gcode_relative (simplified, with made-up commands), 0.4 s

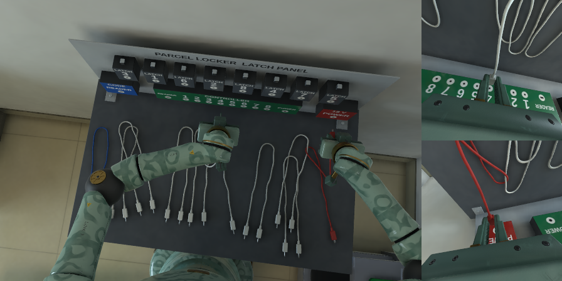R 574 -349 110, 52 -1 -85, 0 100 -1, 13. L 577 -6 113, 53 1 -85, 0 100 1, 13. Base. Camera 293 -19 1203, 20 3 -98, 13 -99 0

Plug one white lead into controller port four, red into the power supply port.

T1 G91 G1 X4.5 Y-0.3 Z-0.6 A0.0 B0.0 C0.0 S0.0
T2 G91 G1 X3.4 Y0.0 Z-0.9 A0.0 B0.1 C0.2 S0.1
